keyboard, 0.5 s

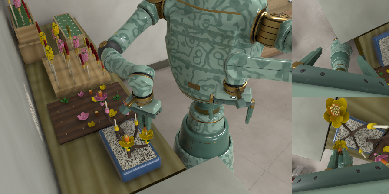R -42 726 733, 1 100 0, -85 1 52, 15. L 246 688 719, 0 100 0, -97 0 24, 110. Base. Camera 949, -4 63 78, 100 6 0

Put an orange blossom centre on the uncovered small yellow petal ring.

R> f14 x14
